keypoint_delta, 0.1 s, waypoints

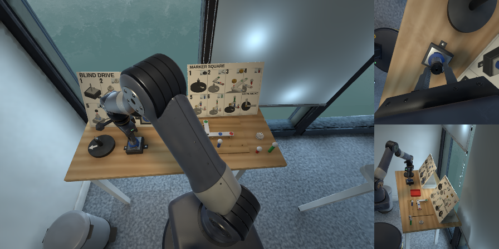R -267 615 407, -1 100 1, -75 -2 66, 34. Head -14 52. Camera 719, 0 79 61, 100 0 0

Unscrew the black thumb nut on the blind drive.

R500500500477500489523500511 E502500
